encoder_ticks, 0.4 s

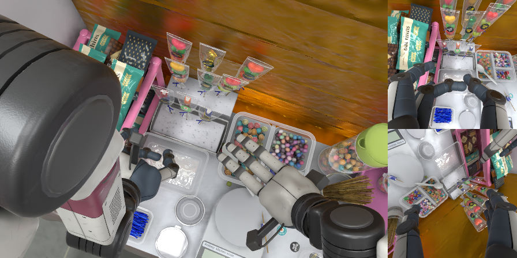R joints 130 21 46 111 -142 -27 58, 614 -6 316, 29 45 -85, 32 79 53, 126, tips 0 -75 145, 23 74 147, 0 74 147, -23 74 147. L joints 137 -6 5 122 9 60 88, 599 196 267, 63 2 -78, 1 -100 -2, 0, tips 0 31 145, 23 -43 147, 0 16 121, -23 -43 147. Torso joints 28. Camera 518 83 964, 21 7 -98, 34 -94 1
3533,2291,2569,3306,427,1737,2712,126,0,-75,145,23,74,147,0,74,147,-23,74,147,3605,1976,2104,3436,2156,2725,3052,0,0,31,145,23,-43,147,0,16,121,-23,-43,147,28

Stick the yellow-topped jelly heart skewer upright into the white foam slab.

3336,2367,2736,3235,217,1711,2791,126,0,-75,145,23,74,147,0,74,147,-23,74,147,3498,1988,2092,3330,2135,2923,3049,0,0,31,145,23,-43,147,0,16,121,-23,-42,147,28
